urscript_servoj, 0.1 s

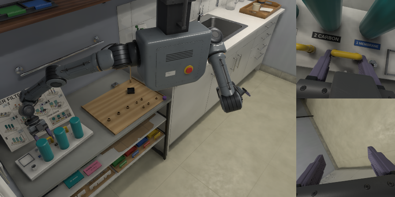R joints -55 -3 29 118 34 -48 -47, 18 -594 67, -4 -71 -70, -2 70 -71, 94. L joints 50 69 -114 35 -71 39 -93, 126 709 55, -44 -26 -86, -51 86 0, 62. Torso joints 507. Base. Camera -892 445 1118, 71 -26 -65, -35 -94 0
servoj([-0.9660, -0.0565, 0.5089, 2.0628, 0.5945, -0.8359, -0.8137]) # right
rq_move(0) # right
servoj([0.8745, 1.1961, -1.9966, 0.6137, -1.2423, 0.6823, -1.6299]) # left
rq_move(87) # left
set_torso([0.507])
set_base([0.000, 0.000, 0.0000])

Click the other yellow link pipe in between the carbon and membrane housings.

servoj([-0.9650, -0.0571, 0.5071, 2.0615, 0.5960, -0.8342, -0.8142]) # right
servoj([0.8771, 1.1880, -2.0088, 0.5980, -1.2462, 0.6976, -1.6413]) # left
rq_move(38) # left
